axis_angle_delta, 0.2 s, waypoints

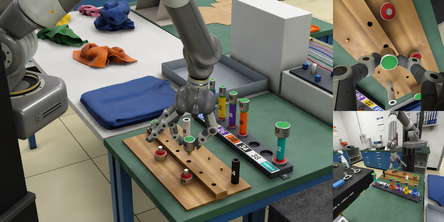R 384 -326 102, -5 11 -99, -36 93 12, 26, tips 0 -26 175, 30 113 166, 0 24 177, -30 112 167. Base. Camera -796 -890 879, 78 42 -46, 47 -88 -2

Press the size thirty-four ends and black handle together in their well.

position: -0.2 -2.3 3.9; rotation: 0.00 0.00 -1.00 2.0; gripper: 1.2; thumb: 0.0 3.8 -2.0; index: 0.0 -0.8 0.5; middle: 0.0 -5.5 -3.6; ring: 0.0 -0.8 0.5
